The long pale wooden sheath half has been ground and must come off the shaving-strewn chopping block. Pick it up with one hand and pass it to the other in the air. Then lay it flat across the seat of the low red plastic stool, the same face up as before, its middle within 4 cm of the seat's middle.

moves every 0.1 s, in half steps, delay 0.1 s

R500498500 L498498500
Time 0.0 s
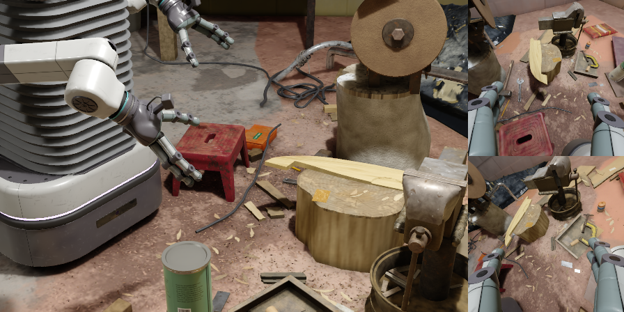C527 R474634522571565526501537407126t500425646i512574647m488574647e345591545 L480625640564568463444507417126t500575645i512426647m488426647e374532699

R498504502e504506504 L498504502
R496516502e507520512 L498514502e504510496
R498522502e509530515 L498520502e505514492
Re509524511 L500510500e503510492
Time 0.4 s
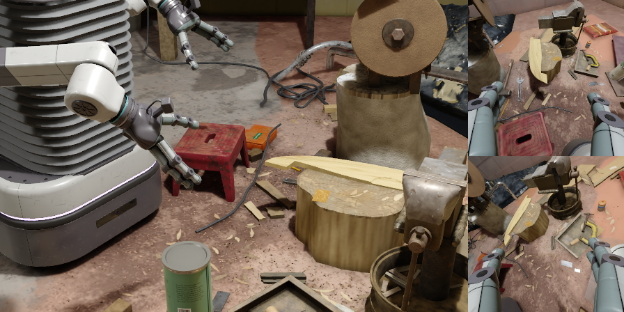C527 R474637522571565526501537407126t500425646i512574647m488574647e345593547 L479627640563568463444507417126t500575645i512426647m488426647e374533698

R502492498 L502498500e500504496
L500494500e502504500
hold
hold
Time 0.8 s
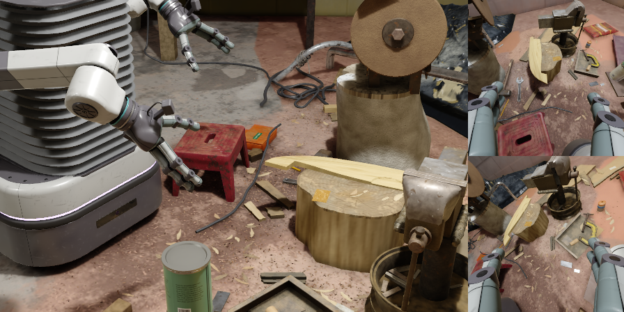C527 R474637521571565526501536407126t500425646i512574647m488574647e346596548 L480628640564568463444507417126t500575645i512426647m488426647e374533697

hold
L518508495500500502500t500494500i500506500m500506500
L537518488502498504500t500489500i500511500m500511500
L559532478505496508500t500488500i500512500m500512500
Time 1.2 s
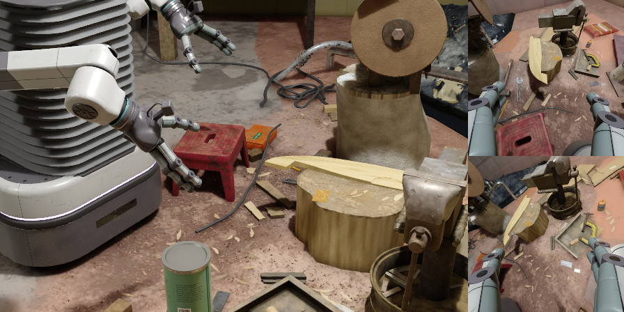C527 R474638521571565526501537407126t500425646i512574647m488574647e346596548 L482629639563568463444507417125t500571646i512430647m488430647e376535699

L576542473507496512500t500494500i500501500m500501500e616602562
L590548468507496512500t500488503i500509502m500509502e636610553
L592550468507496512500t500502500i500503500m500503500e634604529
L590550468507494514500t500501499e627596506
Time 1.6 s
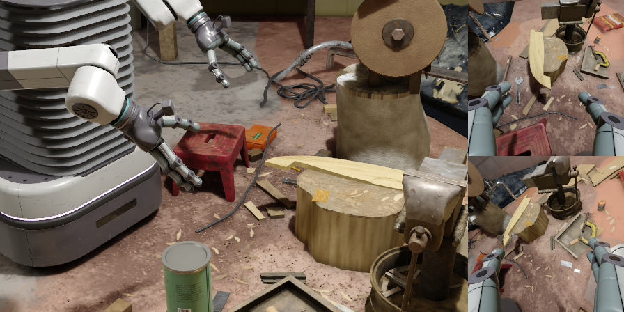C527 R474638521571565526501536407126t500425646i512574647m488574647e346595548 L499639633559574468446506416102t500559647i512440648m488440648e397555710

L592548466507494514500t500502499i500498499m500498499e624586490
L592546466507496512500t500486501i500509501m500509501
L588548468507496512500t500499499i500500499m500500499
L590548468507496514500t500495500i500504500m500504500e607560457
